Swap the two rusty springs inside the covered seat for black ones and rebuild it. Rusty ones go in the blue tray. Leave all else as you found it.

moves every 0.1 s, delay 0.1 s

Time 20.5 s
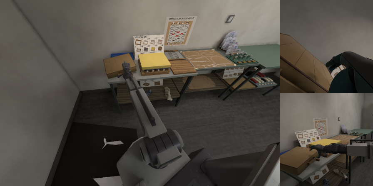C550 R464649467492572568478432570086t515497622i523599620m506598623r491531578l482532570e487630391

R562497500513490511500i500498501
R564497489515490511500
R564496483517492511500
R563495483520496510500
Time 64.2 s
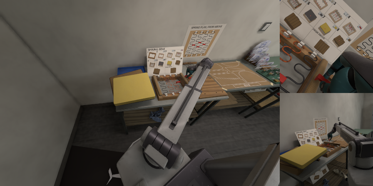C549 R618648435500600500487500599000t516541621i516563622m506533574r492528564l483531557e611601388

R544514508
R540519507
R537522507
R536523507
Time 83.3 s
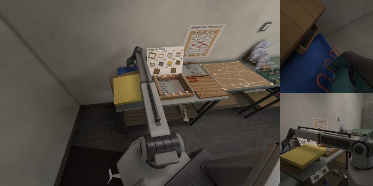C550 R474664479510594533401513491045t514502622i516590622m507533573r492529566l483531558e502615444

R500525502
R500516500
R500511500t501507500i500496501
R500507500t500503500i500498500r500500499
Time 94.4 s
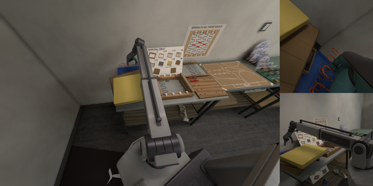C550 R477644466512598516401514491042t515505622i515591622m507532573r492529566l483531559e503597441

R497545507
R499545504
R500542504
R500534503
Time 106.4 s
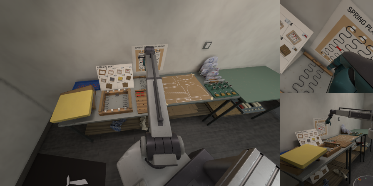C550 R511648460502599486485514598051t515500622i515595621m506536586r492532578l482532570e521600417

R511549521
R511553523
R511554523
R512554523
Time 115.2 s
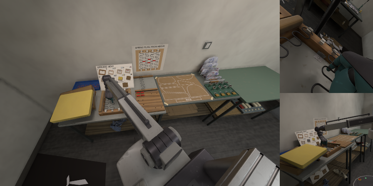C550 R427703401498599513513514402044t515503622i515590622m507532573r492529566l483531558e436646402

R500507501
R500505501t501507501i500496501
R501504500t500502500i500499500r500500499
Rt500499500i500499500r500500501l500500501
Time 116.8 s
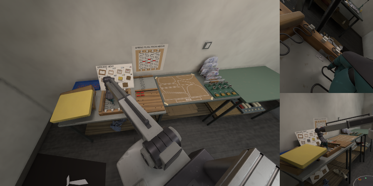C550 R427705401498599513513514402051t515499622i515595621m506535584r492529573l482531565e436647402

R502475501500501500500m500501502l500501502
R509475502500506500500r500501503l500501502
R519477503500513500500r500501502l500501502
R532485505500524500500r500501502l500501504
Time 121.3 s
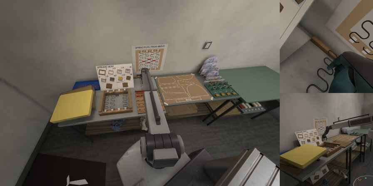C550 R504711478502599487485514598051t515500622i515595621m506537587r491531578l482532570e514653434

R499512500
R500509500t500502500i500504499
R500506500t500505500i500501500
Ri500501500
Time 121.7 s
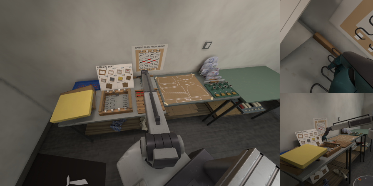C550 R504716478503599486485514598051t515501622i515596620m506537587r491531578l482532570e514658434

Rt500504500
Rt500504500i500497501
Ri500496501
Rt500499500i500499500
Rt500504500i500496501m500499499r500500498l501500499
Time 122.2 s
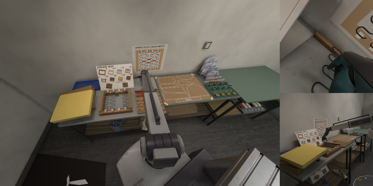C550 R504717478503599487485514598047t515504622i515595621m506536586r491531578l482532570e514658434

Rt500507500i500493501m500498496r500499496l501499496
Rl502499496
R500495501t501507500m500498496r500499496l501499496
R500488500m501498496r500499496l501499496
R500479499m501499496r500499496l501499496
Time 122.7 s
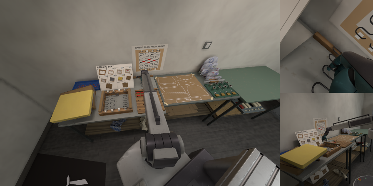C550 R504715478503599486485514598043t515505622i515592621m506534582r491530574l483531565e514657434

R499473497t500507500m501499496r500499496l501500496
R499472488m500499496r500499496
R498476477m500499496r500499496
R496480463
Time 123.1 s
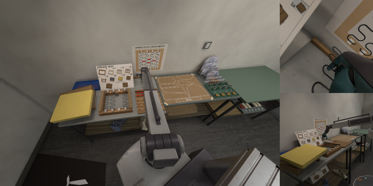C550 R504704473503599487485513598042t515506622i515593621m507533576r492529570l484531560e514646429

R495484453m500500497r500500496l500500499
R495487448
R495487447499500501500
R492488448
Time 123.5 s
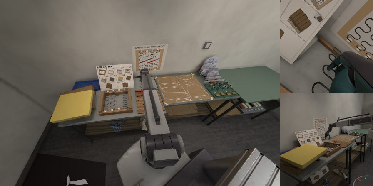C550 R502698453502599487485513598042t515506622i515593621m507533574r492529567l483531559e513641408

R489488449
R483490451
R476492453
R467495457
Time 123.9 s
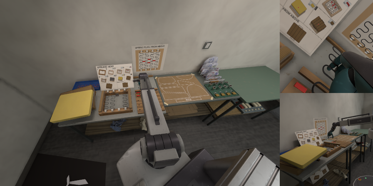C550 R498693435502599487486513598042t515506622i515593621m507533574r492529567l483531559e509636390

R461497462
R457500466
R455501469
R455501470
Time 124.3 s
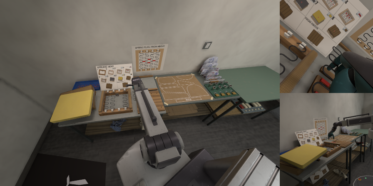C550 R481692419502599487486513598042t515506622i515593621m507533574r492529567l483531559e495635376

R455501471
R456503475
R459506481
R461509487
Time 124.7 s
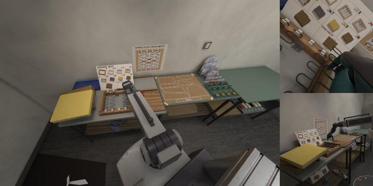C550 R463693408502599487486513598042t515506622i515593621m507533574r492529567l483531559e481636367

R462511492
R463512495
R466511495
R475508497
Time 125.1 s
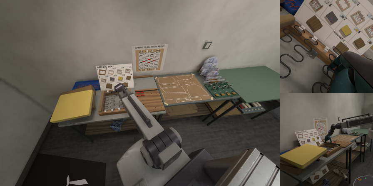C550 R448698405502599486486514598042t515506622i515593621m507533574r492529567l483531559e468640365

R484505498
hold
R499501500
hold
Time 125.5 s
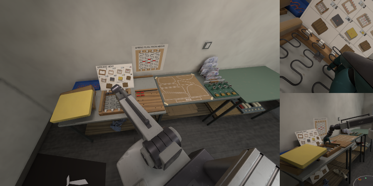C550 R443699404502599486486514598042t515506622i515593621m507533574r492529567l483531559e465641365

R500500501
hold
hold
R501500501
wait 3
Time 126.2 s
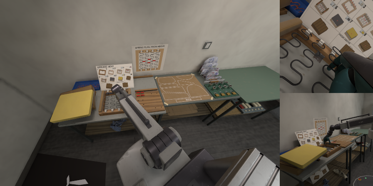C550 R443699404502599486486514598042t515506622i515593621m507533574r492529567l483531559e465641365

R500504501499500498500
R499507501499500497500
R498509501500500497500
R498509500500501498500
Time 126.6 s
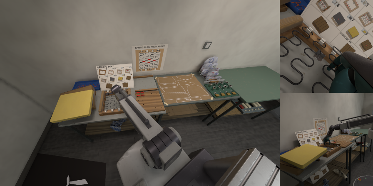C550 R443702404505599486486515598042t515506622i515593621m507533574r492529567l483531559e463643366

R499509500
R500509500
R500508501
R500506501t500505500i501497501m500500499
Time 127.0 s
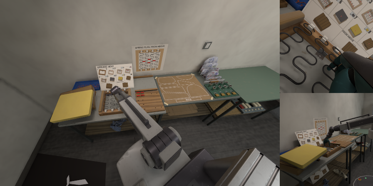C550 R443706404506599486487515598042t515506622i515593621m507533574r492529567l483531559e462646366

R501503501t500502500i500499500m500500499r500500499
R501502500t500499500i500499500m500500501r500500499
Ri499500500m500500501r499500500
Rt500499500i500501500r499500500
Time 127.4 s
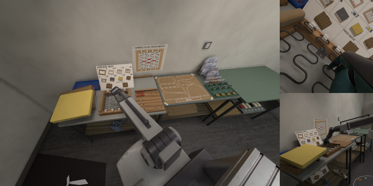C550 R443707404505599486487515598044t515504622i515594621m507533574r492529567l483531559e462647365

R500500501t500499500r500500499
Rt500497500i500502499r500500499
R500500501t500492500i500504499m500501504r500501503l500500502
Rt501491500i501505499m500502508
Rt500495500i501500500m499503509l499501508
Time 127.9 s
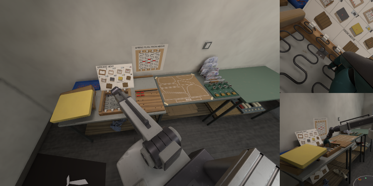C550 R443707404505599486487515598052t515499622i515598620m507533576r492529569l483531559e462647366

Ri500497501m499502508r500501503l499501506
Rt500498500r500501503
Rt500497500i499497501m500501503r500501503l500501502
R500498500i500498500m500501502r500501503l500501502
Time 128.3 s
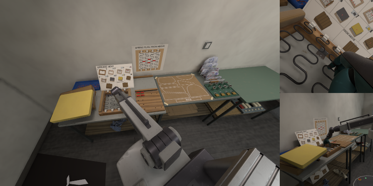C550 R443707404505599486487515598053t515498622i515597621m506535585r491530573l482531565e462647366

R500494500i500499500r500501503l500501502
R500488500t500499499r500501503l501500505
R500481501t500501499i500501500r500500502
R503476502t500504499i500499500
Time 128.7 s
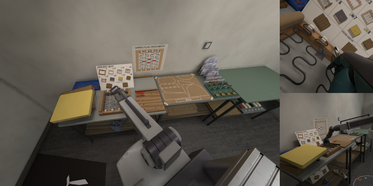C550 R443702404505599486487515598053t515498622i515595621m506536587r491532578l482532570e462643365

R511473504501499500500t500507500i500496501
R522475508502499501500t500510500i500492501
R537484513503500501500t500511500i500494501l500501500
R547494517504500502500t500510500i500494501
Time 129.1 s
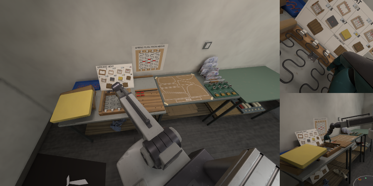C550 R449693406505599488486513598042t515506622i515590622m506536587r491531579l482532571e467636366

R552499518504500502500t500507500i500493501
R553499518505500501500t500505500i500490501
R553499518505500501500t500504500i500489500
R552501518505500501500t500504500i500489500
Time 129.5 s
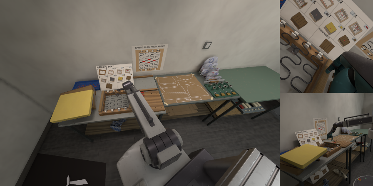C550 R470692414502600494486506599028t515515622i515580623m506536587r492531578l482532570e485636368

R550505517504500501500t501505500i500489500
R545511514504500501500t501506500i500491500
R535520510t500506500i500497500
R525525505t500507500i500498500
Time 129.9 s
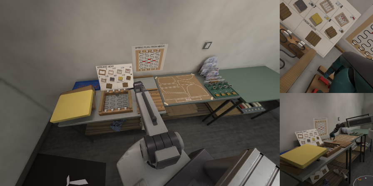C550 R490695421499600499486500599016t515522622i515568623m506536587r492531578l482532570e503639370

R515521503t500503500i500499500
R508514502t500504500
R503506501t500503499i500495499m500500499r500500499
Rt499500500i500499500m501500500
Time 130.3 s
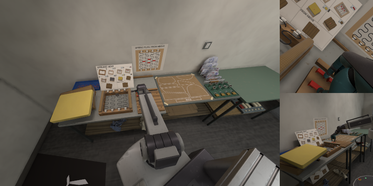C550 R496703422500600500486500599010t515527622i515567623m506536587r492531578l482532570e509646371

Rt499500500m500500501
Rt500504499i500497500m500499499r500499498l501500499
Rt500501500i500502500m500500499r500500499l501500500
R500501501i500502500m500501500r499500500l500500501
R500503501m500501501
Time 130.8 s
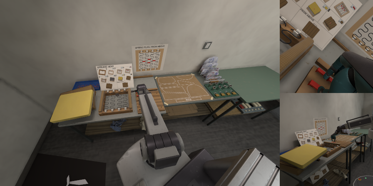C550 R496702421500600500486500599005t515530621i515564622m506536586r492531578l482532569e509646371

R500506501
R499510500500499500500
R499514500r501500500
R500515500
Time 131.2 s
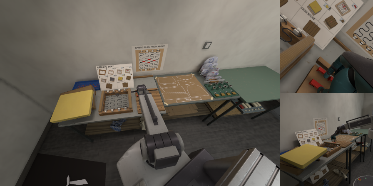C550 R496705421500600500485500599008t515528622i515567623m506537587r491531578l481532570e509648371

R500515501
R500512501
R500509501i499503500
R500505500t500504500i500499500
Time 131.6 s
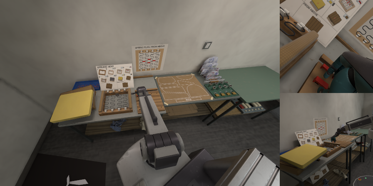C550 R496711421500600500485500599009t515528622i515567623m506537587r492532579l482532570e509653372

R500503501t500505500
hold
Rt500504500i500498500
Rt500504500i500498500
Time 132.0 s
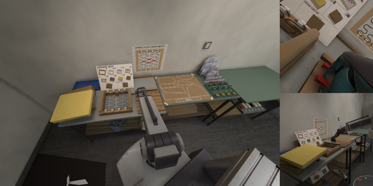C550 R496712421500600500485500599004t515532622i515566623m506537587r492532579l482532570e509654372

Rt500504500i500498500
Rt500503500i500496499
Rt500504500i501495499
Ri500498500
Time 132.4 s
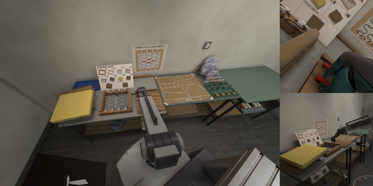C550 R496712421500600500485500599000t515537622i516563622m506537587r492532579l482532570e509654372

Rt500501499i499504501r500500499
Rt501508496i501496499m500499498r500499497l501500498
Rt502513494i502487497m500498496r500499496l501499496
Rt502517493i503482495m500498496r500499496l502499496
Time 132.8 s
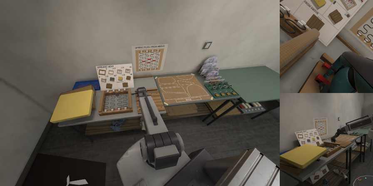C550 R496712421500600500485500599000t515540621i516563622m506536586r492531577l482532569e509654372

R500497500m500498496r500499496l502499496
R499491500m500498496r500499496l502500496
R497482500m500498496r500499496l501499496
R494475499i502485496m500498496r500499496l501499496
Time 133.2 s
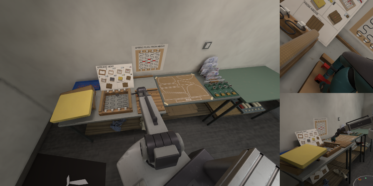C550 R496709421500600500485500599000t516540621i516562622m506535582r492530573l484531564e509651371

R486468497m500499496r500499496l500499496
R476464494500501500500m501499496r500499496
R464470491m501499496r500499496l500500498
R455481489i503484496m500499496r500499496l500501498
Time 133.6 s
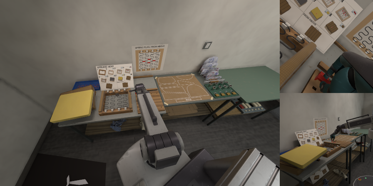C550 R488696419500600500486500599000t516541621i516562622m507534578r492529568l484530559e501640368

R450491488m500499496r500500496
R448497487m500499496
R448500488m500499496
R450501488i501485496m500499496r500501497
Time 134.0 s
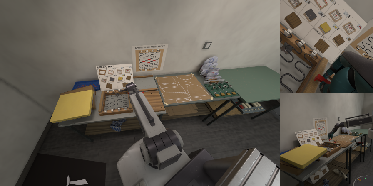C550 R468692413500600500486500599000t515540621i517561622m507533574r492528565l483531557e484638364

R453502489
R455503489
R456504489
R456504489
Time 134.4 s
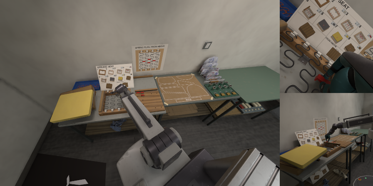C550 R448693408500600500486500599000t515540621i516561622m507532571r492529564l483531557e468639361

R457504489
R457503489
R459503490
R462503491
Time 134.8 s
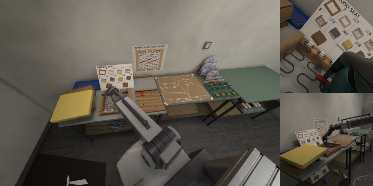C550 R430695403500600500486500599000t515540621i516561622m507532571r493529564l483531557e453640358

R470503493
R480502496
R490501498
hold
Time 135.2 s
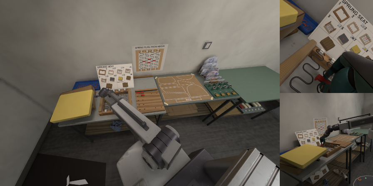C550 R419696400500600500486500599000t515540621i516561622m507532571r493529564l483531557e444641357

hold
hold
hold
R501503501
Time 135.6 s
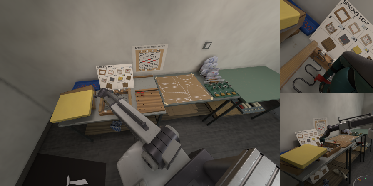C550 R419696400500600500486500599000t515540621i516561622m507532571r493529564l483531557e444641357

R501506501500501500500
R501509501
R501509500t503517493i502486496m500501499
R501509500
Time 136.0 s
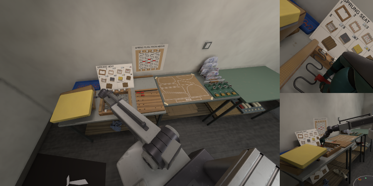C550 R419698400500600500487500599000t515540621i516561622m507532571r493529564l483531557e444643357

R501508501
R500506501
R500505501t502511495i502487497
Rt501504498i501496499r500500499
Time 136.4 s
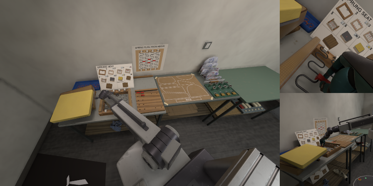C550 R419701400500600500487500599000t516541621i516563622m507533570r493529564l483531557e444646356

R501502501t500499500i500499500r500500501l500500501
Ri500501500r499500500l500500499
Rt500499500r500500499l500500499
Ri500501500r500500499l501500500
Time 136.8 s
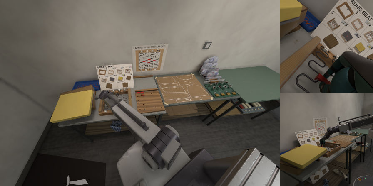C550 R419702400500600500487500599000t516539621i516565623m507533570r492529564l483531556e444646357

Rt500497500i500502500l500500501
Rt500492500i500505500m500500504r500500503l500500502
Rt499491500m500501506r500499506l500500508
Ri499502500m500502511r499501509l500499508
